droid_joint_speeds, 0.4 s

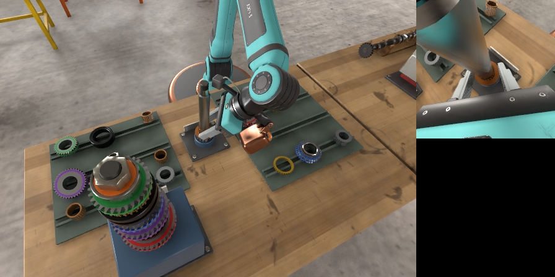R joints 14 10 97 -39 88 -67, 652 -290 65, -33 -57 -76, -87 50 1, 49. Camera 1014 -424 559, -54 21 -82, 34 94 1

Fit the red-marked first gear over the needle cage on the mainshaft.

[-0.05, -0.02, -0.03, 0.03, 0.05, 0.01, 0.55]
